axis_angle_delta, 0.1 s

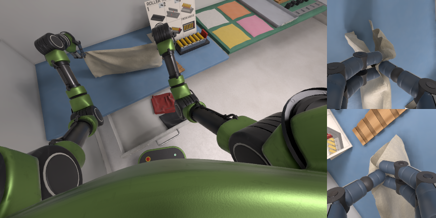R 768 -86 1009, 41 0 -91, -91 9 -41, 0, tips 0 -3 140, 12 5 144, -12 7 144. L 768 387 1009, 41 0 -91, 90 -13 41, 0, tips 0 5 141, 12 -7 144, -12 -7 144. Base. Head -9 66. Camera 95 -8 1544, 40 -6 -91, -15 -99 0

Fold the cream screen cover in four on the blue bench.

right position: -2.5 0.0 -2.1; rotation: 0.11 0.99 0.07 0.9; thumb: 0.0 1.8 -1.1; index: 0.0 -1.7 -0.9; middle: 0.0 -1.7 -0.9
left position: -2.4 0.1 -2.1; rotation: -0.61 0.80 0.00 0.8; thumb: 0.0 -1.9 -1.1; index: 0.0 1.7 -0.9; middle: 0.0 1.6 -0.8
base: 0.0 0.0 0.0
